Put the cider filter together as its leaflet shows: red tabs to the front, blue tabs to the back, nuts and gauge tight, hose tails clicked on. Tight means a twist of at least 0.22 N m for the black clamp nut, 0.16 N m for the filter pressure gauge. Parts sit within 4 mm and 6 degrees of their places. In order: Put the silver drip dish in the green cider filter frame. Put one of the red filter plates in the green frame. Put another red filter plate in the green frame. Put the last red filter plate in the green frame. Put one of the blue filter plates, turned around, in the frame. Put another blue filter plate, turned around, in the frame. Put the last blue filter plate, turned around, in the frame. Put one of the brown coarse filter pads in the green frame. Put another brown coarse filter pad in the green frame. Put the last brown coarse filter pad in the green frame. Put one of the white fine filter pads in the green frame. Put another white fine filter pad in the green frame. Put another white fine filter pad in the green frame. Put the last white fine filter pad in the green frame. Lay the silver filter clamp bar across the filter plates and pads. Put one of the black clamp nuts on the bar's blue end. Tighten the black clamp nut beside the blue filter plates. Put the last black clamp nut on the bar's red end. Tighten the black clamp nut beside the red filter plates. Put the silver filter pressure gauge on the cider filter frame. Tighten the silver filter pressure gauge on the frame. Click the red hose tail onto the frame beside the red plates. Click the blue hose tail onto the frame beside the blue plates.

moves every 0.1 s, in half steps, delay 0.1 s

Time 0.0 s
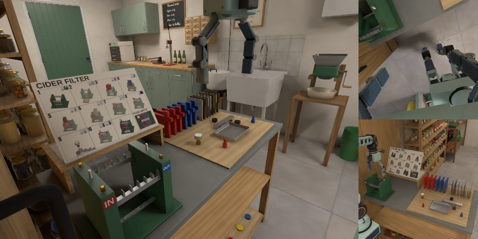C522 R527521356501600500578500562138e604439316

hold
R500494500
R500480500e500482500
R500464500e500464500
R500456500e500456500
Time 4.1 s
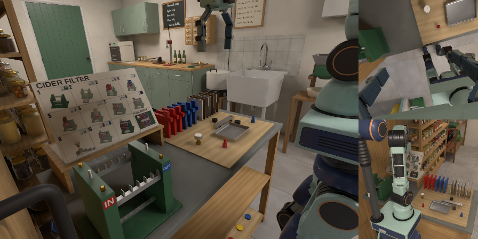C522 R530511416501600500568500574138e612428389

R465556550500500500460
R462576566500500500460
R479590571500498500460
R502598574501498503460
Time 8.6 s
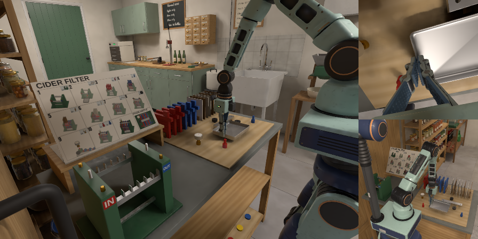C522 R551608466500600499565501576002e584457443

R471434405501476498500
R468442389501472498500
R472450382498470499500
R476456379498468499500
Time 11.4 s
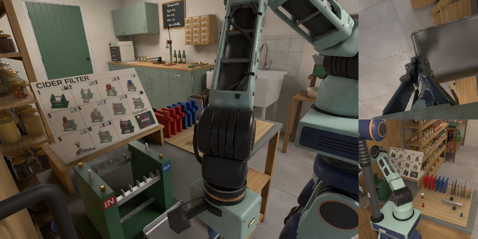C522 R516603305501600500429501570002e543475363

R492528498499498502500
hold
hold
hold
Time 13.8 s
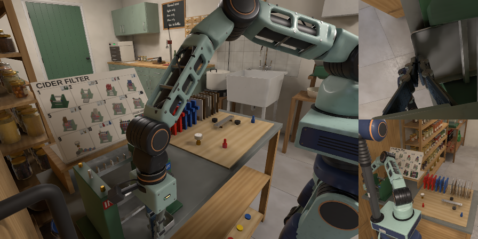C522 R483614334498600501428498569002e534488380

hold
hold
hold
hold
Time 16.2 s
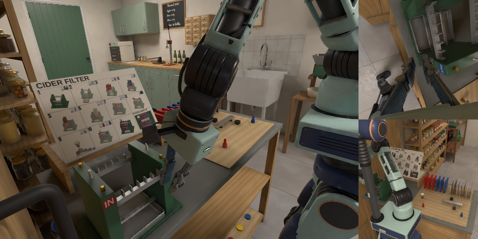C522 R495572343471594520432465565018e564447373

R531394579489498494500
R523408593490498493500
R515428610490498493500
R507444624489498494500
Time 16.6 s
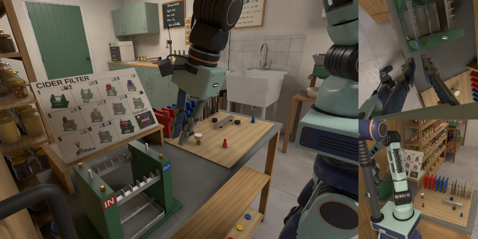C522 R501551363474596512430473566018e584435388

R500464632491498495500
R493478634491500495500
R488492629491500495500
R486496630492498498500
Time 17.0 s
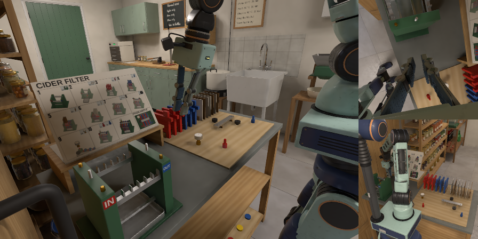C522 R500546391477597504429480567018e591433397

R484502623492498498500
R483506619492498498500
R480510615495498496500
R479510611494498498500e478530571
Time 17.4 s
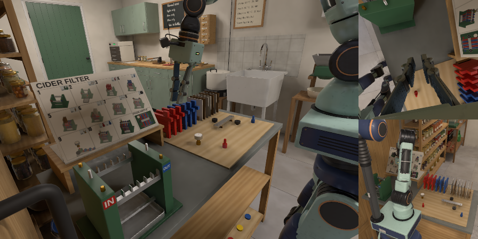C522 R497547417479598497427486567018e588437410

R477512604494498498500
R477514604494500498500
R475518599494500498500
R475518597494500498500
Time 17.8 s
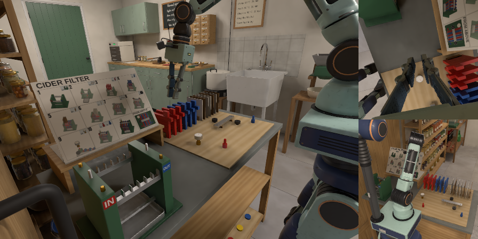C522 R491550439481598492426491567018e582445425

R476518595494498498500
R474518595494498500500
R474520595494500500500
R476520595494500498500
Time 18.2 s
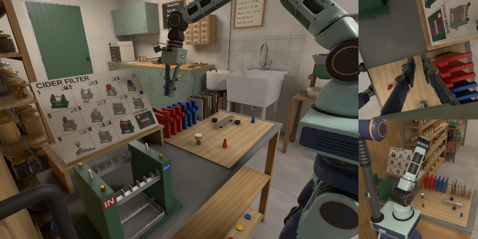C522 R486554460483597486425496566018e576458438

R477522593494498498500
R477526585496498499500
R483538560498500499500
R491542529
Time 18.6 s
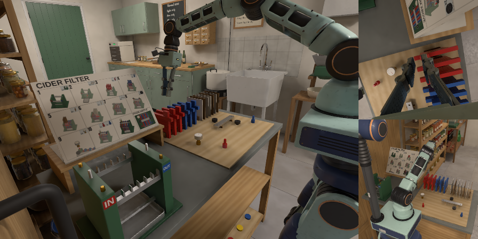C522 R482560478485597481424501565018e567476447

R495528509
hold
hold
hold
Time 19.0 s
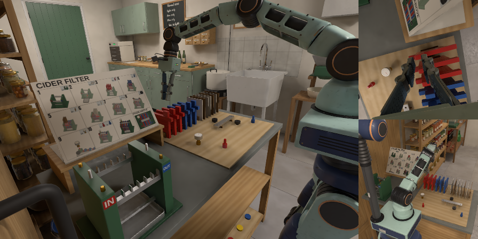C522 R481564479484597482425500566018e567478448

hold
R501516503500500500530
R501536503
R501550503498498499500
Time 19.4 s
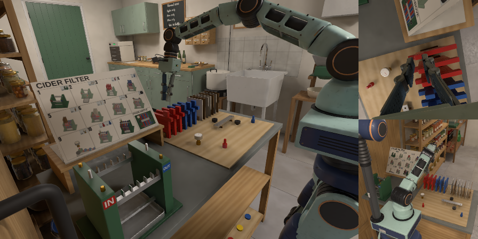C522 R481567479484597482425500566032e566480448

R501556503
R501554503
R502550501
R500542500
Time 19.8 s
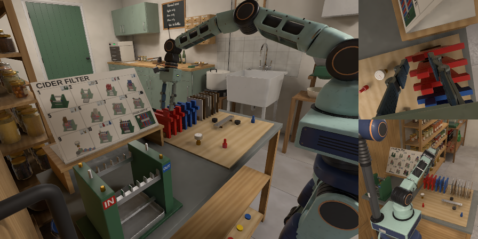C522 R482579479485597481424501565048e565485450

R500534500
R500520500
hold
hold
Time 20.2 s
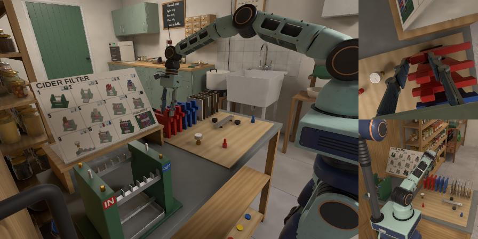C522 R482584479485597481424501565048e565487451

hold
R500500500500500500460
R500500500500500500460
R500500500500500500460
R500500500500500500460
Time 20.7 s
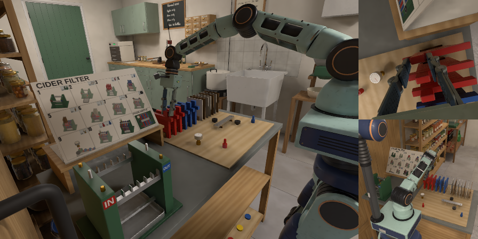C522 R482584479485597481424501565032e565487451

hold
hold
hold
hold
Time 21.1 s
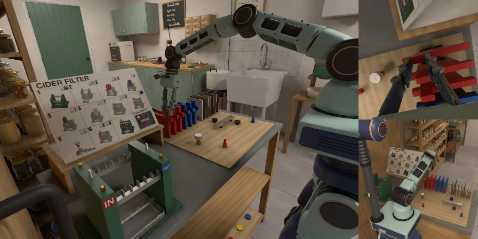C522 R482584479485597481424501565031e565487451

R500478500
R501454498
R504432493
R513418485499500502500
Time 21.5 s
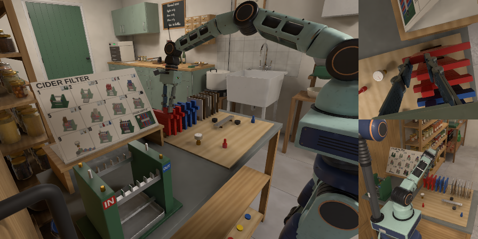C522 R482575479485597481424501565031e566483450

R530402465
R544394447
R550392434
R548394427499502497500
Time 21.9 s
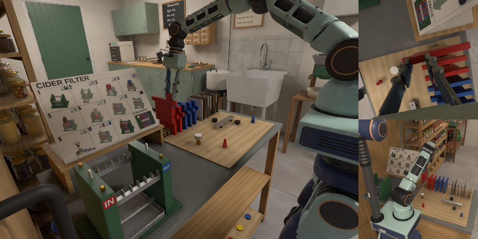C522 R490554469484597482424500565031e577462443

R542400421
R531404409
R518414399498500499500
R506424389
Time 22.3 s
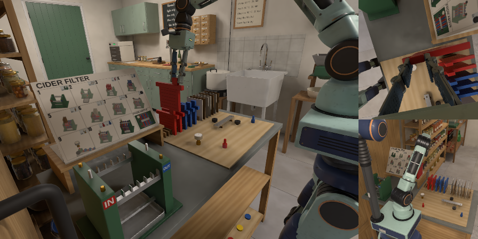C522 R497533449484597482425500566031e587445429

R491440382500502500500
R477452375
R465466371
R458478375498500499500
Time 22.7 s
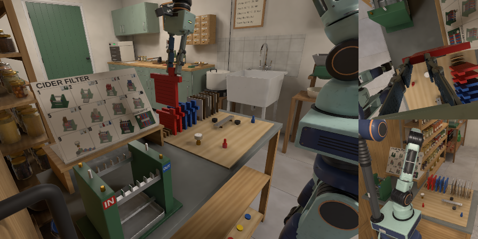C522 R493523423484597483426500567031e589438416

R451484375
R451488375
R451488375499502502500
R451488377
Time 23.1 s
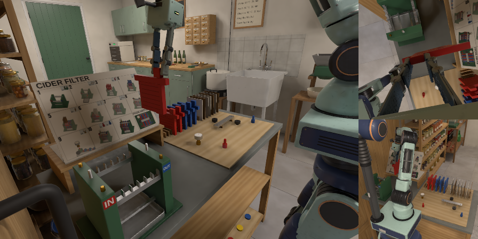C522 R483520396485597483426501568031e581439409

R449490377
R452494382
R453498384
R454502387497502501500
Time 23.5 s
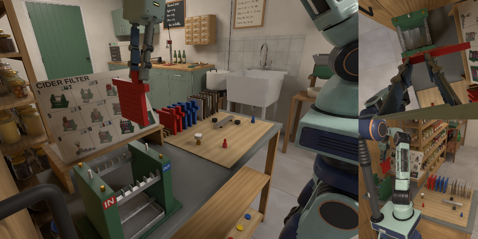C522 R472519370485597483427500568031e568445401

R455510389
R457518398
R460530409
R464540423
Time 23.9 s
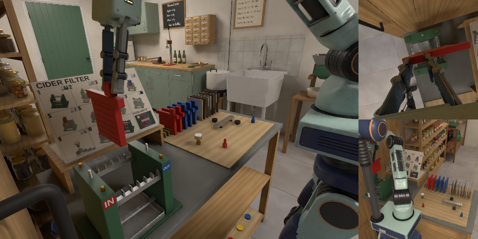C522 R463523347485597483427501569031e555454390

R477548453
R491546482
R501528498499502502500
R501508503
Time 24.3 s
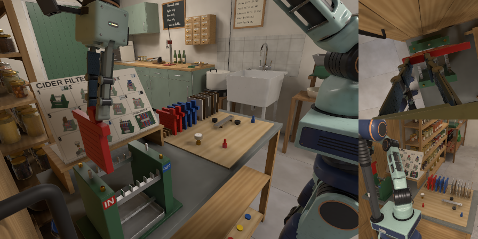C522 R460532341484597482428501569031e552458387

hold
hold
R503518505502498501500e499502510
R505540506501498503500
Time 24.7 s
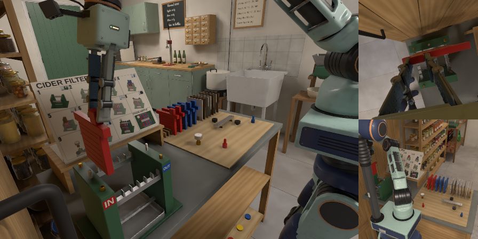C522 R460533341484597483428500569031e552458388

R503556503
R501556503
R502554501
R500546500502500501500
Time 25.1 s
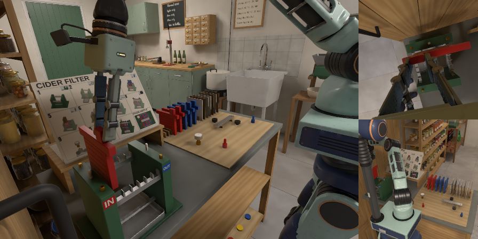C522 R460546342484597483427500569031e550460390

R500544500
R501550498
R500568500
R500580500
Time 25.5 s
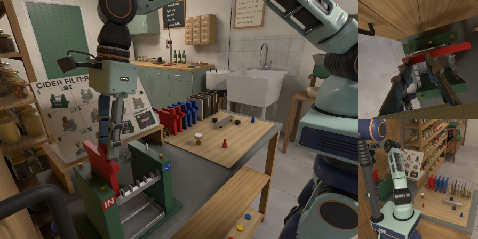C522 R460558342483597483427499569031e547463389

R500572500
R502554501
R502540501
R500530500
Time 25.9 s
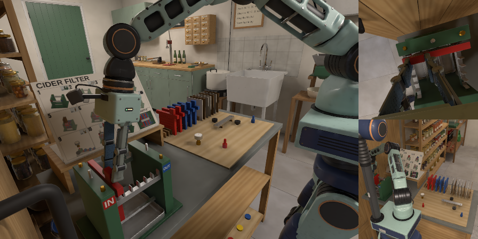C522 R460571341483597483427499569031e544468389

R500518500
hold
hold
R502502501500500500517
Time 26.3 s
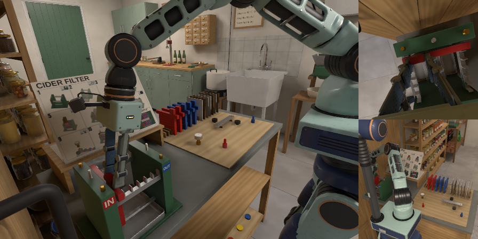C522 R460573342483597483427499569031e544469389

hold
hold
hold
hold
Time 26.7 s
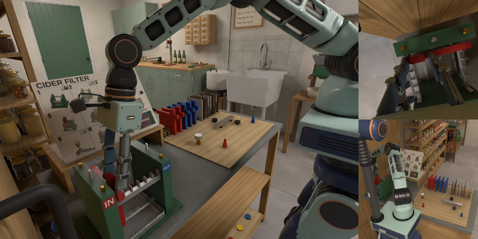C522 R460574342483597483427499569048e544469389

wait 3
R500478500
R499456502
R502442520
R508444547501500498500
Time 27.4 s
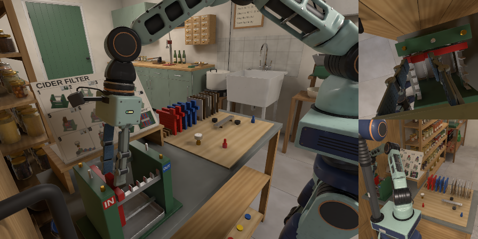C522 R461567342483597483427499569048e546465390

R515454585
R521468612503498497500
R523480625
R523486625501498496500
